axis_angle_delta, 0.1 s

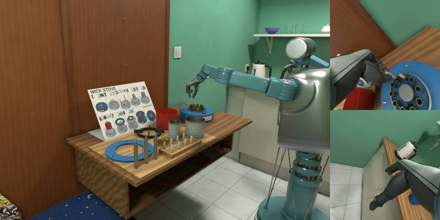R 424 -521 249, 0 0 -100, 88 -48 0, 96, tips 15 -12 123, 21 106 124, 4 106 125. L 713 266 158, 2 1 -100, -93 -36 -2, 0, tips 15 -36 124, 16 -58 125, 6 -44 71. Base. Camera -422 1443 538, 74 -61 -29, -63 -78 2

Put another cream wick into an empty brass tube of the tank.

right position: 0.0 0.0 0.0
left position: -0.1 0.2 -1.0; thumb: 0.0 -0.2 -0.1; index: 0.1 0.3 0.0; middle: 0.0 0.0 0.0
base: 0.0 0.0 0.0
